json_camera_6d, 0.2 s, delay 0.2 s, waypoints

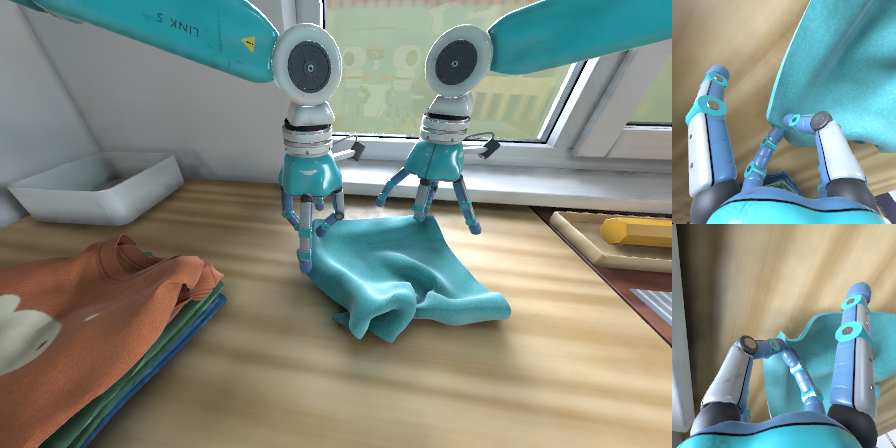R 145 -16 408, -1 82 57, -54 48 -69, 1, tips 0 -8 120, 83 0 119, 0 6 120, -76 0 121. L -35 10 374, 0 82 57, 100 4 -5, 2, tips 0 8 120, 75 0 122, 0 -7 120, -75 0 122. Base. Head 0 35. Camera 267, 0 -82 -58
{"right": {"position": [0.145, -0.016, 0.408], "rotation": [0.843, 0.314, -0.437, -0.538, 0.478, -0.694], "gripper": 0.001, "thumb": [0.000, -0.008, 0.120], "index": [0.083, 0.000, 0.119], "middle": [0.000, 0.006, 0.120], "ring": [-0.076, 0.000, 0.121]}, "left": {"position": [-0.035, 0.010, 0.374], "rotation": [0.064, -0.571, 0.819, 0.998, 0.038, -0.051], "gripper": 0.002, "thumb": [0.000, 0.008, 0.120], "index": [0.075, 0.000, 0.122], "middle": [0.000, -0.007, 0.120], "ring": [-0.075, 0.000, 0.122]}, "base": [0.000, 0.000, 0.000], "head": [0.002, 0.612]}

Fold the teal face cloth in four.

{"right": {"position": [0.147, -0.015, 0.406], "rotation": [0.843, 0.305, -0.443, -0.538, 0.477, -0.695], "gripper": 0.000, "thumb": [0.000, 0.003, 0.113], "index": [0.085, 0.000, 0.118], "middle": [0.000, -0.009, 0.109], "ring": [-0.076, 0.000, 0.121]}, "left": {"position": [-0.035, 0.010, 0.375], "rotation": [0.067, -0.574, 0.816, 0.998, 0.039, -0.055], "gripper": 0.000, "thumb": [0.000, -0.003, 0.113], "index": [0.077, 0.000, 0.121], "middle": [0.000, 0.008, 0.110], "ring": [-0.077, 0.000, 0.122]}, "base": [0.000, 0.000, 0.000], "head": [0.002, 0.614]}
